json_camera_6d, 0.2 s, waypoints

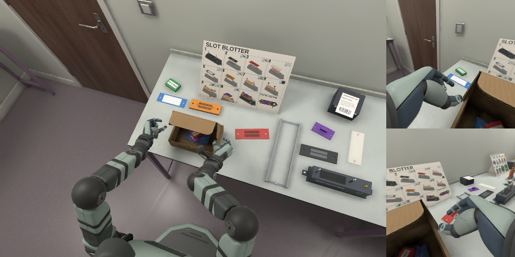R 114 52 1069, -14 -45 88, 96 -27 2, 15, tips 13 20 104, 13 59 105, 6 36 62, -8 34 55. L -138 -20 1131, 71 -21 67, 58 71 -40, 15, tips 12 -20 105, 12 -59 105, 5 -36 62, -8 -34 55. Base. Camera 1184, -11 -40 -91
{"right": {"position": [0.114, 0.052, 1.069], "rotation": [-0.230, -0.852, -0.471, 0.963, -0.269, 0.017], "gripper": 0.015, "thumb": [0.013, 0.020, 0.104], "index": [0.013, 0.059, 0.105], "middle": [0.006, 0.036, 0.062], "ring": [-0.008, 0.034, 0.055]}, "left": {"position": [-0.138, -0.020, 1.131], "rotation": [0.393, -0.674, -0.625, 0.584, 0.708, -0.397], "gripper": 0.015, "thumb": [0.012, -0.020, 0.105], "index": [0.012, -0.059, 0.105], "middle": [0.005, -0.036, 0.062], "ring": [-0.008, -0.034, 0.055]}, "base": [0.000, 0.000, 0.000]}

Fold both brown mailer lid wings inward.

{"right": {"position": [0.112, 0.048, 1.076], "rotation": [-0.223, -0.850, -0.476, 0.967, -0.256, 0.004], "gripper": 0.015, "thumb": [0.013, 0.020, 0.105], "index": [0.013, 0.059, 0.105], "middle": [0.006, 0.036, 0.062], "ring": [-0.008, 0.034, 0.055]}, "left": {"position": [-0.132, -0.020, 1.137], "rotation": [0.383, -0.678, -0.627, 0.598, 0.700, -0.391], "gripper": 0.014, "thumb": [0.012, -0.020, 0.105], "index": [0.012, -0.059, 0.105], "middle": [0.005, -0.037, 0.062], "ring": [-0.008, -0.034, 0.055]}, "base": [0.000, 0.000, 0.000]}
